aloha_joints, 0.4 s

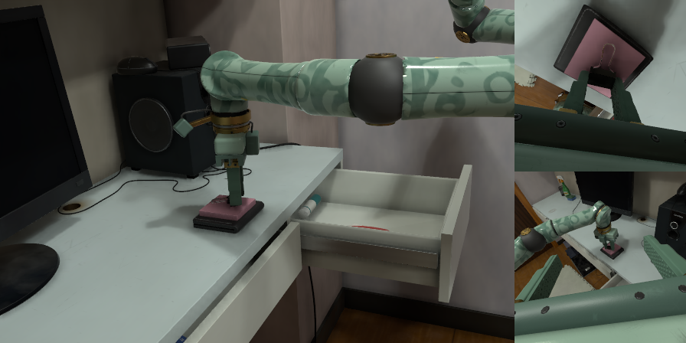R joints 105 39 -37 128 -127 84 11, 507 -55 525, 56 77 -30, 81 -59 -1, 110. L joints 111 22 -94 46 -121 106 11, 723 243 178, 2 0 -100, 36 -93 1, 31. Torso joints 130. Camera 277 1041 552, 42 -84 -34, -90 -42 -7
[1.945, 0.390, -1.639, 0.808, -2.103, 1.843, 0.199, 0.28, 1.831, 0.689, -0.643, 2.234, -2.218, 1.467, 0.192, 1.00, 0.130]

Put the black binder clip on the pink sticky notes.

[1.933, 0.388, -1.637, 0.804, -2.104, 1.829, 0.204, 0.20, 1.831, 0.688, -0.644, 2.233, -2.219, 1.467, 0.192, 1.00, 0.130]
